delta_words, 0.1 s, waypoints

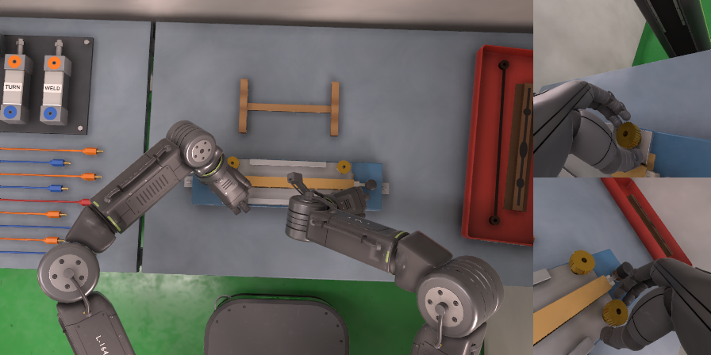R 152 1172 80, -1 100 0, 95 1 31, 35, tips 13 15 105, 20 63 105, 5 63 105, -8 34 55, -18 33 50. L -79 1171 89, 0 100 0, -68 0 73, 35, tips 13 -16 104, 20 -63 106, 5 -63 105, -8 -34 54, -18 -32 49. Base. Camera 1240, 0 99 11, 100 0 0

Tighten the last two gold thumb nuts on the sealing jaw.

R right 0 open 1t500499500i500500500m500501500r500500500l500500500 L down 1 open 1t500501500i500500500m500500500r500500501l500499501 B500500500
